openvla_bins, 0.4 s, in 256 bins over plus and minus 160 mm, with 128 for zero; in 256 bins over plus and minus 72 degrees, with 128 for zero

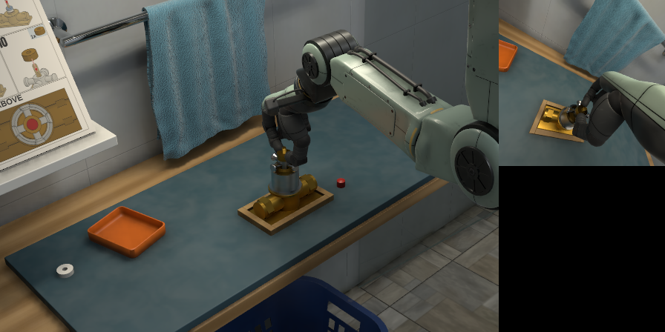R 64 -15 1328, 6 85 53, -43 -46 78, 9, tips 22 36 128, 24 74 131, 8 54 75, -13 52 67. Camera 814, -6 -85 -53

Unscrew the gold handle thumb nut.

127 127 129 126 95 108 0 128 127 129 128 129 129 128 128 128 128 128 128
